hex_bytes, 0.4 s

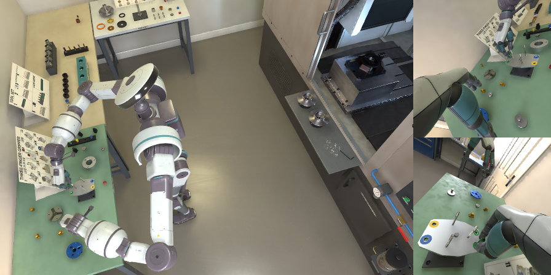R -942 1693 750, 0 100 0, -8 0 -100, 0, tips 22 44 153, 24 72 155, 9 56 79. L -780 1610 466, -1 100 0, 95 1 -31, 119, tips 21 14 152, 30 -130 154, 6 -130 154. Base. Camera 1805, -4 84 53, 100 5 0

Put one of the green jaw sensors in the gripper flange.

7FD804844800800800FEB800800800800800800800800800800800800800800800000800800800800800800800800800800800800
